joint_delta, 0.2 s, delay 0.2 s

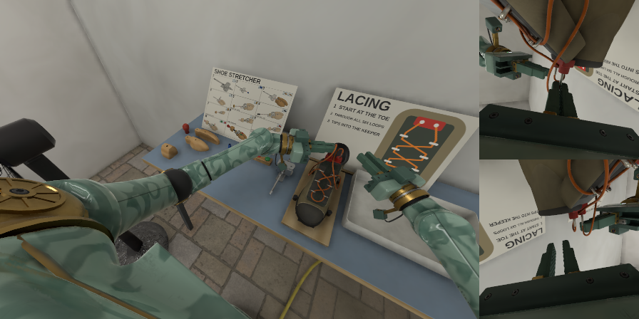R joints 42 29 -44 90 95 -14 135, 626 -67 214, 69 73 0, -73 69 -1, 14. L joints 45 20 -37 74 127 -43 113, 624 27 206, 44 -90 -1, 90 44 1, 3. Torso joints 336. Base. Camera 134 43 574, 58 37 -72, 54 -84 0

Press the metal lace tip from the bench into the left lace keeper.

R500499501499502499498500 L497496501494500498494497 B500500500
